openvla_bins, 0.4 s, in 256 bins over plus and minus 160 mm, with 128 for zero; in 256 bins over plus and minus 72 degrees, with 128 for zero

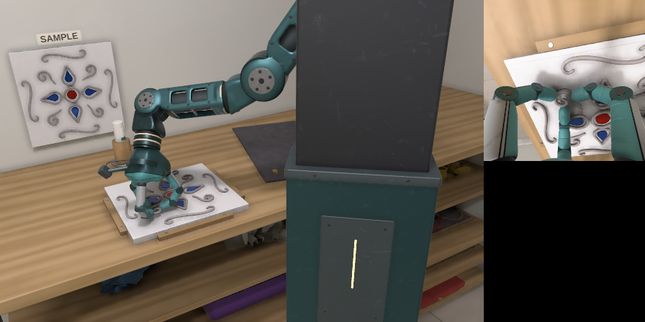R -202 117 1018, 5 91 41, 20 -41 89, 27, tips 0 -22 136, 19 11 136, -18 11 136. Base. Camera 538, -4 -91 -41

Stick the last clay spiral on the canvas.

129 132 131 128 128 128 20 128 129 128 128 128 128 128 128 128 128 128 128
